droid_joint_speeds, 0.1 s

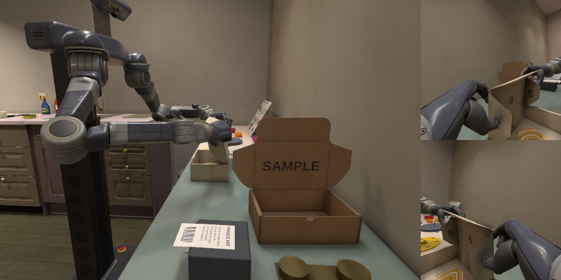R joints 70 52 -97 94 125 -30 -46, 507 -89 171, 13 75 -65, 75 35 55, 22, tips 15 22 125, 15 73 125, 6 44 74, -10 41 66, -21 39 60. L joints 74 48 -91 92 120 -38 -44, 507 116 171, 13 -75 -65, -75 36 -56, 37, tips 15 -21 124, 23 -74 125, 6 -73 125, -10 -40 66, -21 -39 60. Torso joints 603. Base. Camera 539 -969 357, -8 97 -21, 100 8 -1

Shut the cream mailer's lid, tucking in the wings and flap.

[0.49, -0.79, 0.07, -0.07, 0.01, -0.59, -1.11, 0.77, 0.000, 0.000, 0.000, 0.000, 0.000, 0.000, 0.000, 0.000, 0.000, 0.000, 0.000, 0.000, 0.000, 0.000, 0.000, 0.41, -0.63, 0.04, -0.07, 0.11, -0.52, -1.08, 0.61, 0.000, -0.001, 0.010, 0.000, 0.000, 0.000, 0.000, 0.000, 0.000, 0.000, 0.000, 0.000, 0.000, 0.000, 0.000, 0.000, 0.000, 0.000, 0.00]
